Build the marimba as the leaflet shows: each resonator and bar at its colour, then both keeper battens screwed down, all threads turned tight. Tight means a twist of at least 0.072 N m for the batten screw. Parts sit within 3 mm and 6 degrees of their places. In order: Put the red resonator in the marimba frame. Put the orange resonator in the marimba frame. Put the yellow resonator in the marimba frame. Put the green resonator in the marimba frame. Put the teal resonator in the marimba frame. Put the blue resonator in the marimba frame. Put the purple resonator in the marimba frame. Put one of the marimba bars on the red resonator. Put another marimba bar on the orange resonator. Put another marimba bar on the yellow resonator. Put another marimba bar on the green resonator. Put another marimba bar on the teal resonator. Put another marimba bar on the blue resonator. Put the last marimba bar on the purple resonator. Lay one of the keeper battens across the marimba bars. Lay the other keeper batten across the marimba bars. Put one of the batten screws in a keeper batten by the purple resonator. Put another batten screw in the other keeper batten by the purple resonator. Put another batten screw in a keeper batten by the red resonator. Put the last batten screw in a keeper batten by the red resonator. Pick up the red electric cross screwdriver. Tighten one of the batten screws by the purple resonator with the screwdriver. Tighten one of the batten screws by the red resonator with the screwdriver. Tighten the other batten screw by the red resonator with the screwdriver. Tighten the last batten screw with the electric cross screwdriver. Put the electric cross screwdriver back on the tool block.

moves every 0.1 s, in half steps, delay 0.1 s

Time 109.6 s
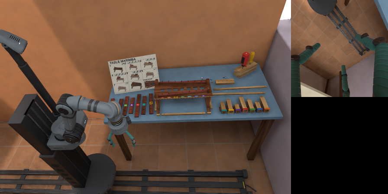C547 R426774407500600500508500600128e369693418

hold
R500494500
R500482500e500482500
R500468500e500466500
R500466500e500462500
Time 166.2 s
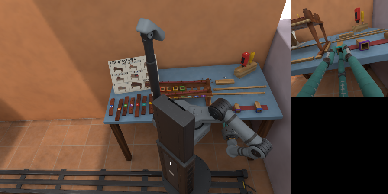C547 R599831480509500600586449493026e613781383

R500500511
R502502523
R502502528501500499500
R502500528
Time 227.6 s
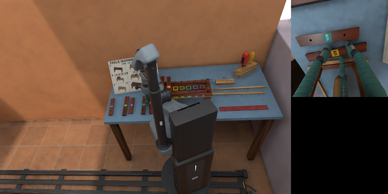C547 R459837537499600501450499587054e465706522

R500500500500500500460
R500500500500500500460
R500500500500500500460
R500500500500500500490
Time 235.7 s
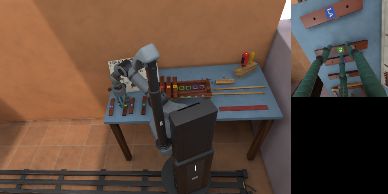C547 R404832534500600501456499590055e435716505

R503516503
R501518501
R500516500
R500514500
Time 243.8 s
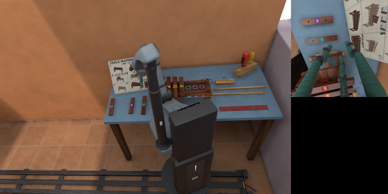C547 R451802548494599512449487585055e472690501

R473602421486510494500
R481592433489508494500
R488578449492506497500
R491560470496504498500
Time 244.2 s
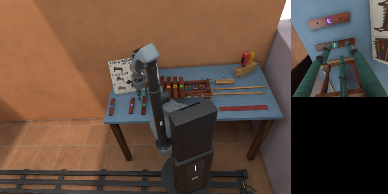C547 R445823533500600501455499589055e459699508

R496544487
R499528496
hold
hold
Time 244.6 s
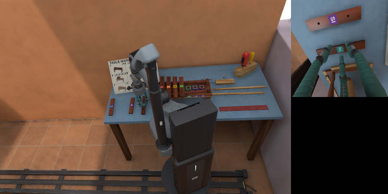C547 R444832530500600500456500590055e455703511

hold
hold
hold
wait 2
R501506501
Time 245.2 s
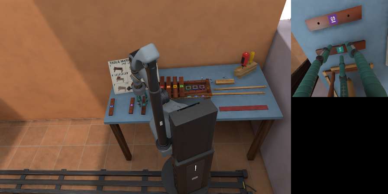C547 R444831530500600500456500590055e455703511

R501514501499500501500
R500518503
R499518501
R500516500
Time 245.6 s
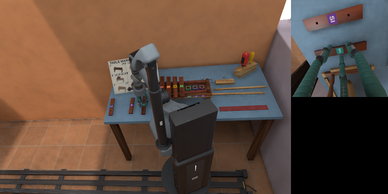C547 R444835531499600500456500590055e455706513

R501512499
R500508500
R500502500
R500500500
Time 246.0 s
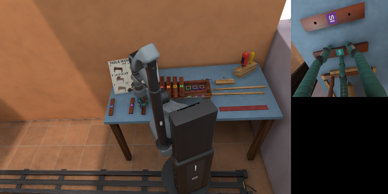C547 R444837531499600500456500590055e454707515

hold
R500500500500500500460
R500500500500500500460
R500500500500500500460
R500500500500500500490
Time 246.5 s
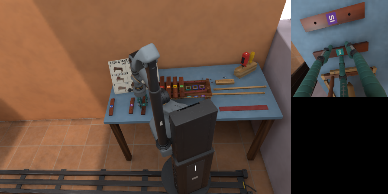C547 R444837531499600500456500590050e454707515

R500500500500500500490
R500500500500500500490
hold
hold
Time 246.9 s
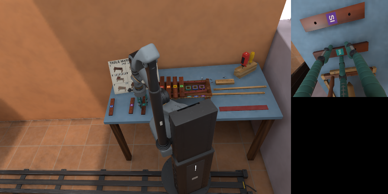C547 R444837531499600500456500590049e454707514

R500496500
R500480500
R504456502
R511424506499500501500
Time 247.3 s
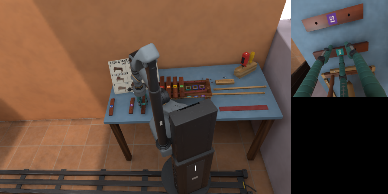C547 R444832531499600500456500590049e456703512

R517398512497500503500
R521382513496500504500
R524376514496500504500
R525372512497500506500
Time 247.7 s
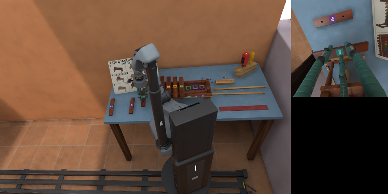C547 R449808533496600499456499590048e470690500

R532374511497498508500
R551384507498498510500
R573398505498500507500
R598426502497500503500
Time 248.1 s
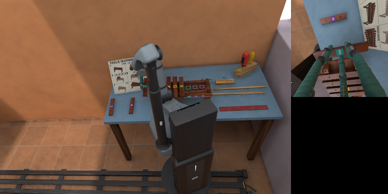C547 R460782535489599499456496590048e487683486

R616456498
R627482496494500497500
R633496493495500494500
R633504490496500493500
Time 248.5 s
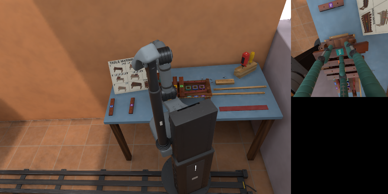C547 R486776533490599497456498590048e499683480

R633508488499502493500
R635506486499502493500
R635504486500500492500
R629504486503500492500
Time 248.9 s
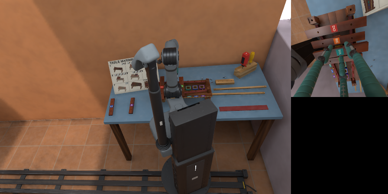C547 R514778529494600497456500590048e507683478

R619504484505500490500
R595512485503500492500
R567520490502500493500
R536528494502500496500
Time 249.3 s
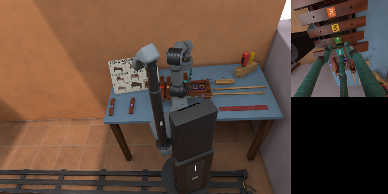C547 R534780526499600500456499590048e513683477

R511528498
R500518500
hold
hold
